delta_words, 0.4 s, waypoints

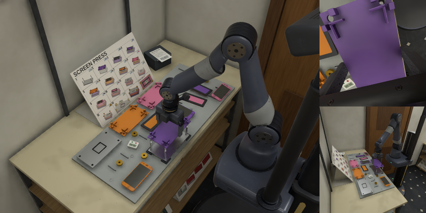R 36 1032 904, 0 100 0, 80 0 -60, 99. Base. Camera 1153, 0 71 71, 100 1 0

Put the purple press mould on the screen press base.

R left 1 down 10 near 3 tipaway 0 close 8 B500500500
